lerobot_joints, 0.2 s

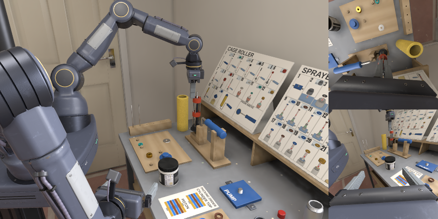R joints 44 43 -4 116 53 69 12, 348 -215 954, 25 93 -26, 97 -26 0, 110. L joints 8 41 8 72 -27 69 7, 565 276 1027, -2 0 -100, 2 100 0, 2. Torso joints 590. Base. Camera 441 -776 1424, 0 92 -40, 100 -1 -3
{"right_j1.pos": 44.3, "right_j2.pos": 43.2, "right_j3.pos": -3.9, "right_j4.pos": 116.2, "right_j5.pos": 52.6, "right_j6.pos": 69.4, "right_j7.pos": 11.6, "right_grip.pos": 100, "left_j1.pos": 8.3, "left_j2.pos": 41.4, "left_j3.pos": 7.8, "left_j4.pos": 72.5, "left_j5.pos": -27.1, "left_j6.pos": 69.1, "left_j7.pos": 7.1, "left_grip.pos": 2, "t1.pos": 590.3, "forward.pos": 0.0, "left.pos": 0.0, "turn_left.pos": 0.0}

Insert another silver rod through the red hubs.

{"right_j1.pos": 44.3, "right_j2.pos": 43.2, "right_j3.pos": -3.9, "right_j4.pos": 116.2, "right_j5.pos": 52.6, "right_j6.pos": 69.4, "right_j7.pos": 11.6, "right_grip.pos": 100, "left_j1.pos": 8.3, "left_j2.pos": 41.4, "left_j3.pos": 7.8, "left_j4.pos": 72.4, "left_j5.pos": -27.2, "left_j6.pos": 69.0, "left_j7.pos": 7.1, "left_grip.pos": 11, "t1.pos": 590.3, "forward.pos": 0.0, "left.pos": 0.0, "turn_left.pos": 0.0}
